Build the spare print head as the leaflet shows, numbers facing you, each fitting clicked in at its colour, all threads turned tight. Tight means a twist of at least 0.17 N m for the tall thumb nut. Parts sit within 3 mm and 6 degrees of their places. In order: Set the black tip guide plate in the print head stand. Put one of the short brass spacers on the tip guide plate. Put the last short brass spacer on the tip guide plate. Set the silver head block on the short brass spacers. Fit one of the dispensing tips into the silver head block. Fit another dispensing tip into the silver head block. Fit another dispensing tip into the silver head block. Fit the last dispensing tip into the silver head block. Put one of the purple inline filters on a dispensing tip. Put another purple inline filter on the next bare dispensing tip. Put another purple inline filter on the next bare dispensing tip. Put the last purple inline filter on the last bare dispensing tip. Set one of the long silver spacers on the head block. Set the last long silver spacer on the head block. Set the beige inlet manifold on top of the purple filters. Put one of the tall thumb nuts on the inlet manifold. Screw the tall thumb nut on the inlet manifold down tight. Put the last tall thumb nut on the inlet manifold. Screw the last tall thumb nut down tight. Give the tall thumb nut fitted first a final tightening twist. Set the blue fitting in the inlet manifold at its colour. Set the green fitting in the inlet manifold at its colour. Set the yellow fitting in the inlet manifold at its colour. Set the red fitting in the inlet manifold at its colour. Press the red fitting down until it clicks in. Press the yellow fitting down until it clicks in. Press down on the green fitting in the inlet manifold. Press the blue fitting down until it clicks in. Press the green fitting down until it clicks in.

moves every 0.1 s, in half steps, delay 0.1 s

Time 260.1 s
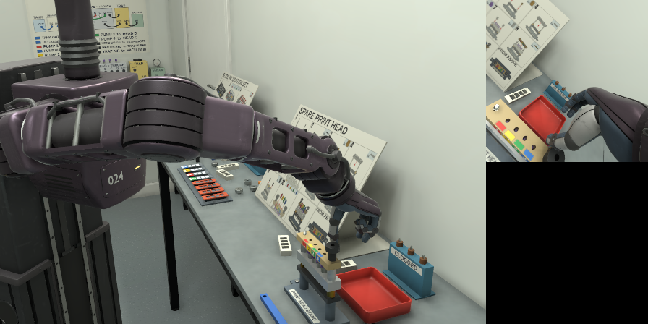C519 R545598433499600507589498546039t519512605i520563605m505563605r491534555l482533550e477530379

R474500478500480500500t495504500e480514469
R464500490500480500500t495499500
R457500504500480500500t496493501
R462502518500480500500t498487502
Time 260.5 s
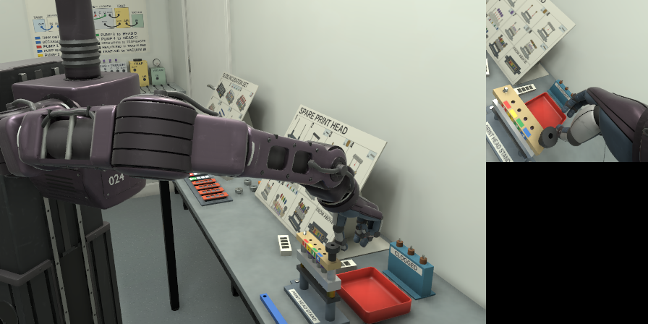C519 R542597429498600507582498558022t513529602i520563605m505563605r491534555l482533550e474533374

R470502533500480500500t503482503
R483502540499478501500t508478504
R497502544500478503500t511476504
R508504536500480503500t517475504
